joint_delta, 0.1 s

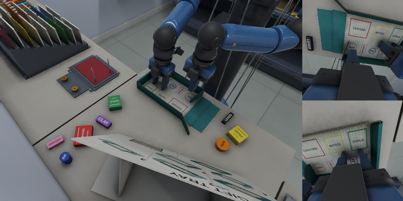R joints -14 -9 100 0 -90 18, 367 -144 814, 0 0 -100, -7 -100 0, 40. L joints -40 -2 102 0 -99 36, 347 -9 871, 2 -1 -100, -7 -100 1, 0. Torso joints 771. Base. Camera 818 134 1384, -50 -35 -79, -62 79 4

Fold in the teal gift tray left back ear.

R501501490502509498500 L560556444501498441501 B500500500
